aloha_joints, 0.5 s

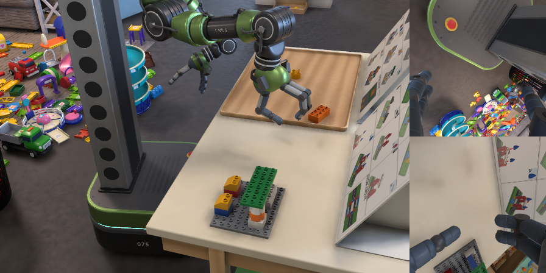R joints 33 18 86 -5 -112 -9, 543 -528 856, 45 -28 -85, 79 -32 53, 44, tips 0 -31 129, 12 30 131, -12 30 130. L joints 11 0 40 12 -109 18, 142 211 557, -50 -10 -86, -74 -47 48, 126, tips 0 75 145, 12 -74 147, -12 -74 147. Torso joints 635. Base. Camera 505 -1519 1478, -14 82 -56, 99 13 -6
[0.198, -0.002, 0.702, 0.213, -1.894, 0.318, 1.00, 0.000, 0.075, 0.145, 0.012, -0.074, 0.147, -0.012, -0.074, 0.147, 0.572, 0.318, 1.510, -0.094, -1.955, -0.162, 0.35, 0.000, -0.031, 0.129, 0.012, 0.030, 0.131, -0.012, 0.030, 0.130, 0.635, 0.000, 0.000, 0.000]

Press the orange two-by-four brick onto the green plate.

[0.198, -0.002, 0.702, 0.213, -1.894, 0.318, 1.00, 0.000, 0.075, 0.145, 0.012, -0.074, 0.147, -0.012, -0.074, 0.147, 0.358, 0.341, 1.422, -0.536, -1.806, -1.004, 0.35, 0.000, -0.031, 0.130, 0.012, 0.030, 0.131, -0.012, 0.030, 0.130, 0.635, 0.000, 0.000, 0.000]
